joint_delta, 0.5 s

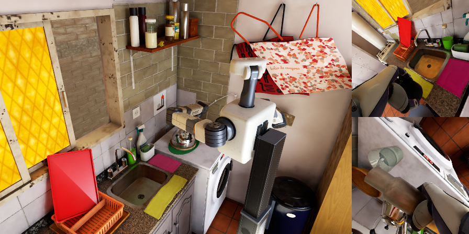R joints -11 58 -28 87 164 2 66, 491 -426 127, 97 26 0, 2 -5 -100, 14, tips 16 23 121, 20 57 123, 7 47 123, -12 53 120, -27 73 109. L joints 83 -7 -100 78 74 -115 163, 481 -50 315, 0 0 -100, -21 -98 0, 46, tips 15 -15 124, 21 -75 125, 5 -76 125, -12 -68 122, -28 -83 110. Torso joints 939. Base. Camera -470 1045 1211, 62 -64 -46, -71 -70 1

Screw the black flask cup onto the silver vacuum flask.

R498475504491364531572486t504541484i500479492m499491495r500498499l500499500 L500501500503500500502485t502465490i499522494m501514496r500503499l500500500 B500500500
